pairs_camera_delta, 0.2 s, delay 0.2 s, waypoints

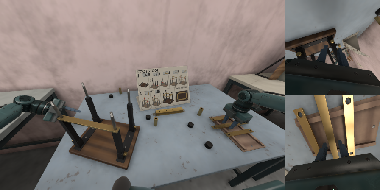R 518 177 585, 0 83 56, 18 55 -82, 35. L -371 112 542, 79 35 51, 19 -92 34, 31. Base. Head -10 34. Camera 502, 0 -83 -56

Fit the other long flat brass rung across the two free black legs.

R: position x=+0 y=+4 z=+2 rotation rx=-0.1 ry=+0.0 rz=-0.3 grip=-35 | L: position x=+0 y=+1 z=+0 rotation rx=+0.0 ry=-0.4 rz=+0.3 | base forward=+0 left=+0 turn_left=+0.0 | head pan=+0.1 tilt=+0.1
